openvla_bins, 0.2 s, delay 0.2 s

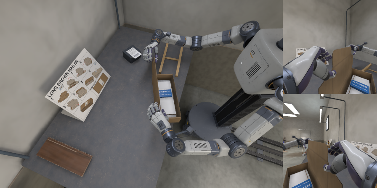R 80 -225 981, 10 100 1, -65 7 -75, 47, tips 15 16 125, 21 77 125, 4 77 125, -12 78 122, -27 80 109. L 98 75 803, 2 -49 87, 69 64 35, 45, tips 15 -16 124, 21 -77 125, 4 -77 125, -13 -78 122, -27 -80 109. Base. Camera 982, 0 -50 -86

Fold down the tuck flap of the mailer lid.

129 129 129 127 107 140 124 128 128 128 128 128 128 128 128 128 128 128 128 128 128 128 128 128 129 127 107 141 121 128 128 128 128 128 128 128 128 128 128 128 128 128 128 128 128 128 128
